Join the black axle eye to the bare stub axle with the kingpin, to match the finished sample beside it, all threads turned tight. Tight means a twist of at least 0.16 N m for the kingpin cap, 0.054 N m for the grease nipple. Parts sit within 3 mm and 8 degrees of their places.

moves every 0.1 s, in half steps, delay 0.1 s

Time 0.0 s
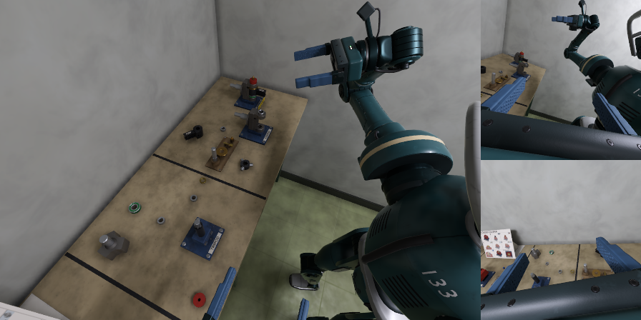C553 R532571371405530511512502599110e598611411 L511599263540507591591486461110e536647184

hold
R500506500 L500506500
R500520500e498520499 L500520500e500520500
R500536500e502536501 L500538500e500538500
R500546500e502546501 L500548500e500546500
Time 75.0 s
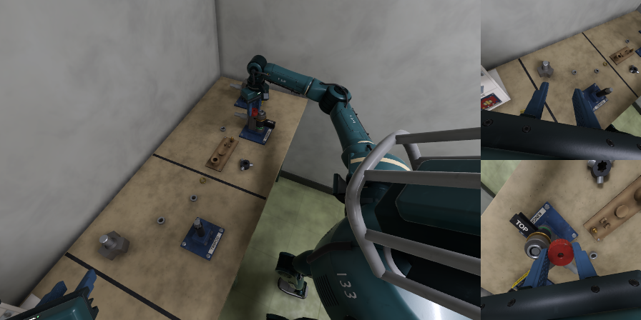C553 R515663438500600500420500440037e582619405 L425614267472570565592500539040e485607180

R540510532
R535510529
R523514518
R512516508
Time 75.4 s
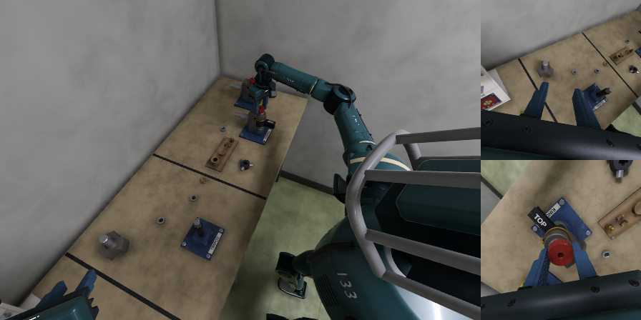C553 R523666445501600500420500440037e587620405 L425614267472570565592500539040e485607180

R502516501
R498514499
R500510500
hold
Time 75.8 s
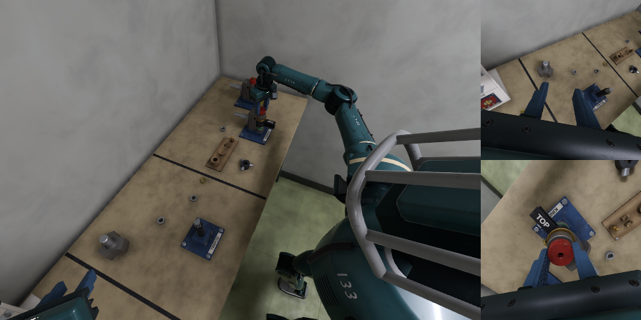C553 R524667445500600500420500440037e588621405 L425614267472570565592500539040e485607180

hold
R500508500500544500500
R500506500500588500500
R500504500500610500500e500494500 Le499500502
R501504498500612500500
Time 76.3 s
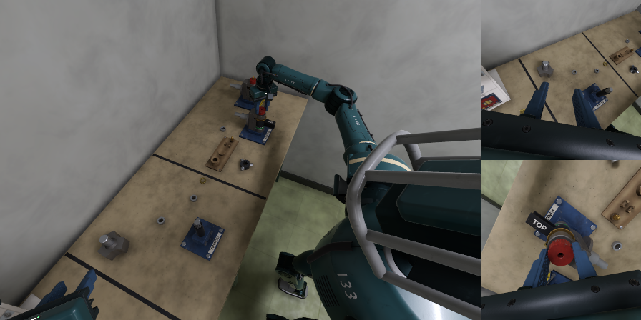C553 R524667445501600500403501475037e588620405 L425614267472570565592500539040e485607180

R501502498500612500500
R499502497500612500500
R499502497500612500500
R499502497500612500500
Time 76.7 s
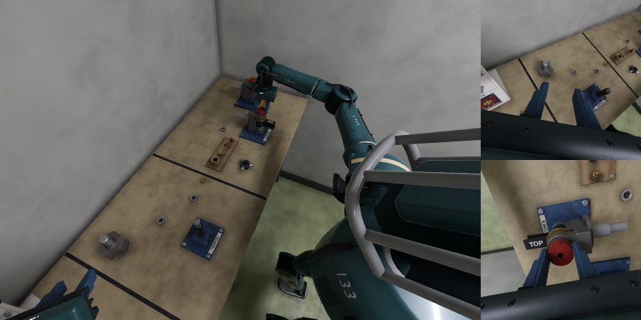C553 R524667445501600500410501544037e588620405 L425614267472570565592500539040e485607180

R499502497500612500500
R499502497500612500500
R499502497500612500500
R499502497500612500500
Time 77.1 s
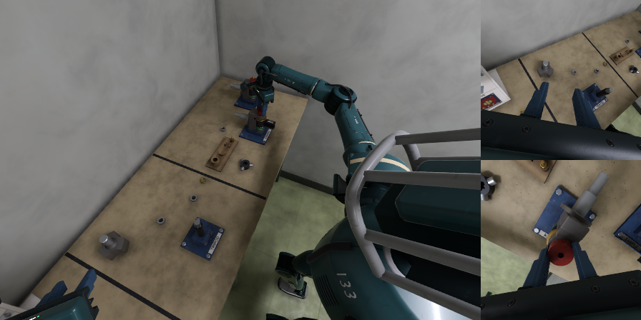C553 R524667445501600500470500595037e587620405 L425614267472570565592500539040e485607180

R499502497500612500500
R499502497502612501500e502494501
R499500497502612501500
R498500499502612501500
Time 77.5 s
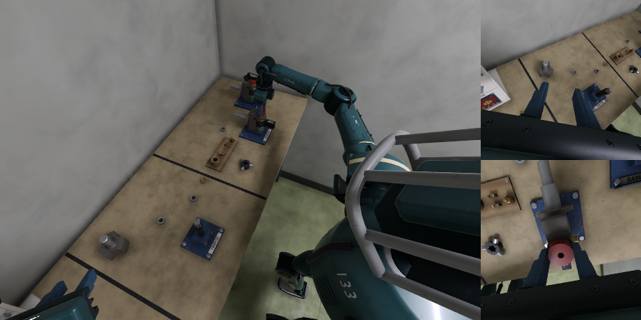C553 R524667445501600500556500583037e587620405 L425614267472570565592500539040e485607180

R498500499500612500500
R498500499500612500500
R498500499500610500500
R498500499500610500500
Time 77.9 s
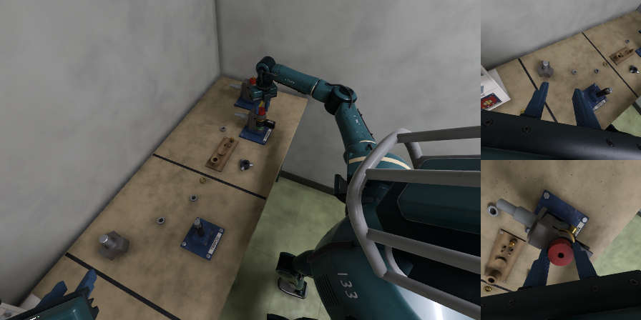C553 R524668445501600500599499516037e587620405 L425614267472570565592500539040e485607180

R498500499500612500500
R498500499500612500500
R498500499500612500500
R498500499500610500500e500494500 Le502500501
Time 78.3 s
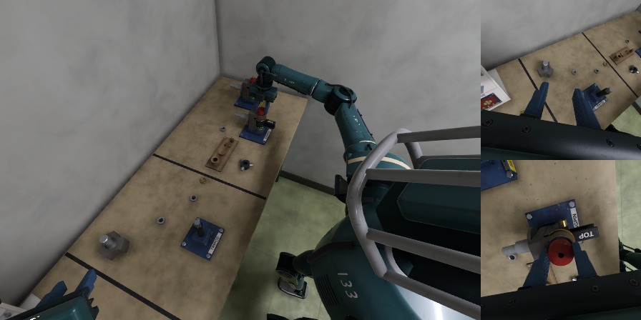C553 R524668445501600500586499449037e587621405 L425614267472570565592500539040e485607180

R500500500500610500500
R500500500500604500500
R500500500500568500500
hold
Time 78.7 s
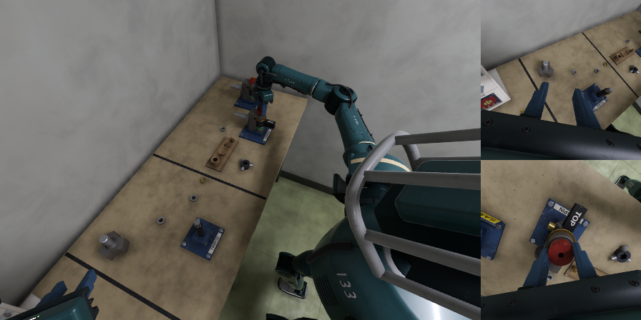C553 R524668445501600500524500403037e587620405 L425614267472570565592500539040e486607180

hold
hold
R498500499500500500510
R498500499500500500509
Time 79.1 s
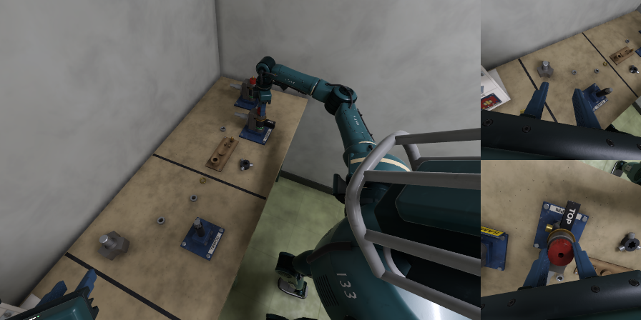C553 R524668445501600500513500401037e587620405 L425614267472570565592500539040e486607180

R500500500
hold
R502500501500476500500
R500500500500430500500
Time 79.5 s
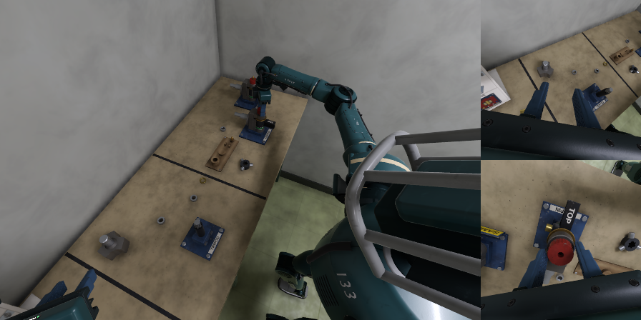C553 R523668445501600500515500401046e587620405 L425614267472570565592500539040e486607180

R500500500500398500500
R500500500500386500500
R500500500500386500500
R500502500500386500500
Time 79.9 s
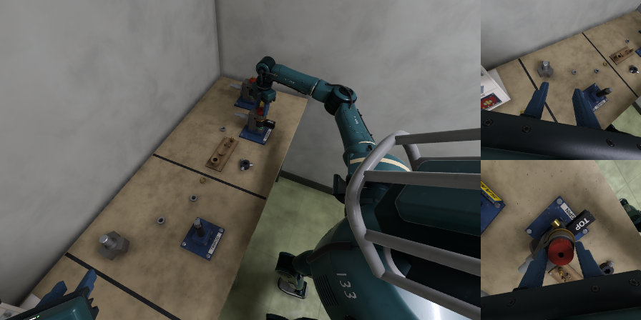C553 R523668445501600500569499428046e587621405 L425614267472570565592500539040e486607180

R500502500500384500500
R498500499500384500500
R498498499500384500500e500492500 Le500500500
R500500500500384500500
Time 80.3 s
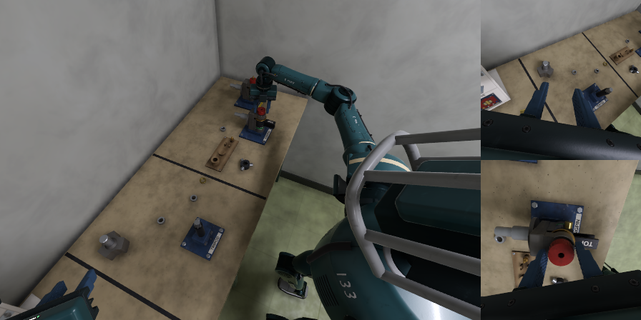C553 R523668445501600499600499503046e587621405 L425614267472570565592500539040e486607180

R500500500500384500500
R501502498500386500500
R501500498500386500500
R502500501500384500500
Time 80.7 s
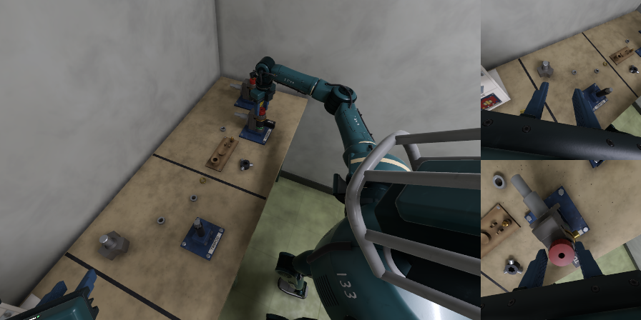C553 R523668445501600500565500576046e587620405 L425614267472570565592500539040e486607180

R500500500500384500500
R500500500500384500500
R500500500500384500500
R502500501500386500500
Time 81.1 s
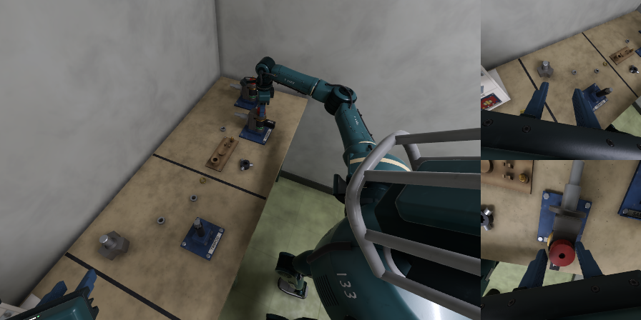C553 R523668444501600500486500599046e587621405 L425614267472570565592500539040e486607180

R502500501500386500500
R500500500500384500500e499494497
R500500500500408500500 Le497504503
R500498500500454500500
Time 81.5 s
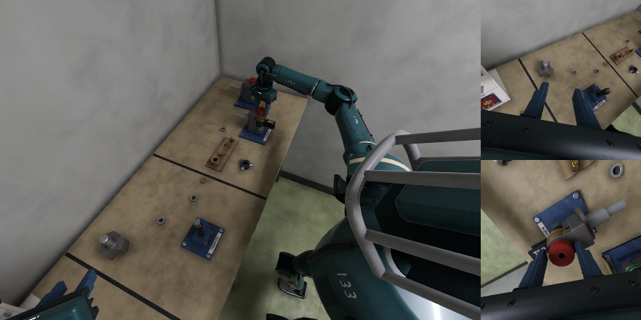C553 R524668445501600500417501556046e588620405 L425614267472570565592500539040e486607180

R500500500
hold
R500500500500500500460
R500500500500500500460
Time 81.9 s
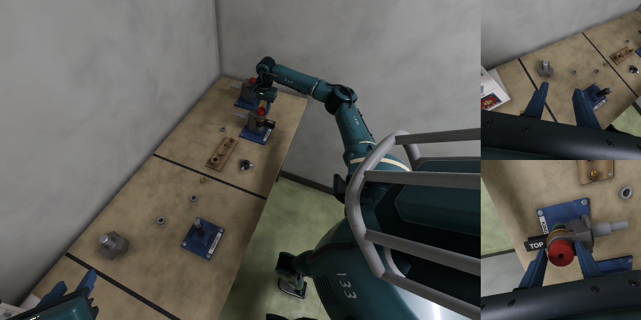C553 R523668445501600500408501539044e588620405 L425614267472570565592500539040e485607180

R500500500500500500460
hold
R500500500500524500500
R500500500500570500500
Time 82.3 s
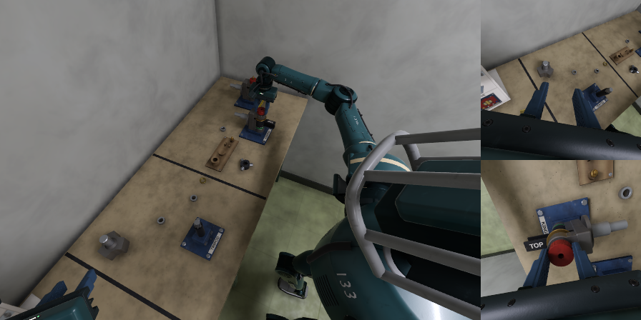C553 R523668445501600500408501540036e588620405 L425614267472570565592500539040e485607180

R500500500500604500500
R500500500500614500500
R500500500500616500500
R501500498500616500500e501496498
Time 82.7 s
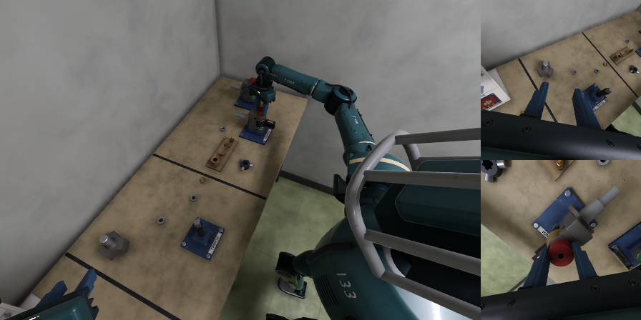C553 R523668445501600500448500586036e587621405 L425614267472570565592500539040e485607180

R501500498500616500500
R501500498500614500500
R501500498500614500500
R501500498500616500500
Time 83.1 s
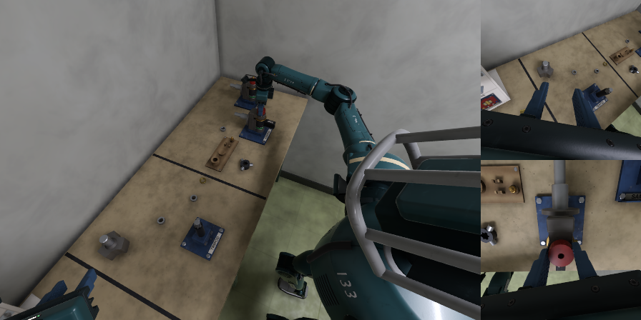C553 R523668445501600500529500596036e587620405 L425614267472570565592500539040e485607180

R501500498500616500500
R501500498500616500500
R499500497500614500500
R499500496502616501500e504494499 Le499500502
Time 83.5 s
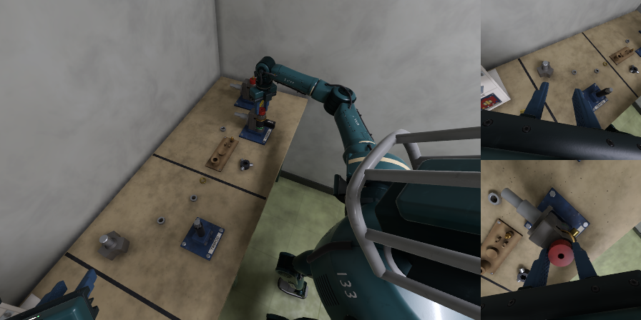C553 R523668445501600499591499542036e587621405 L425614267472570565592500539040e485607180

R499500497502616501500
R499500497500614500500
R499500497500614500500
R499500497500614500500
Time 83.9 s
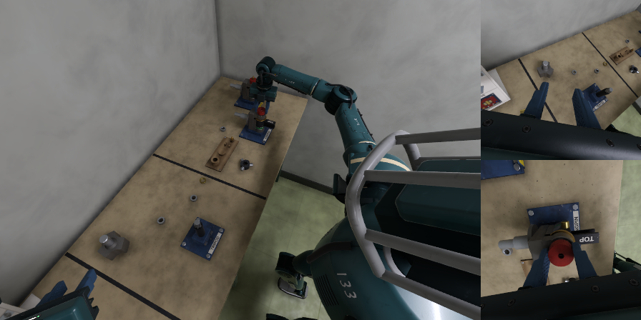C553 R524668445501600500588499452036e587620405 L425614267472570565592500539040e485607180

R497500497499616502500
R497500497500616500500
R496500499500590500500
R496500499499546502500
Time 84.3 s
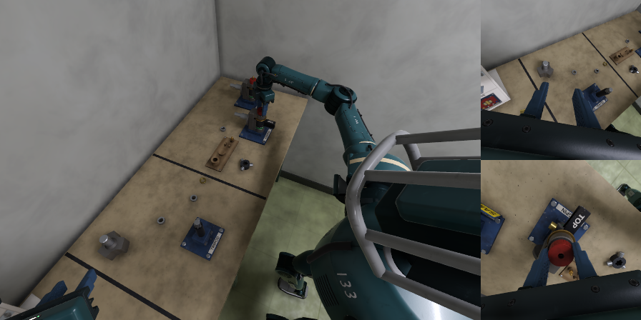C553 R524668445501600500533499406036e587621405 L425614267472570565592500539040e485607180

hold
hold
R496500499500500500510
hold
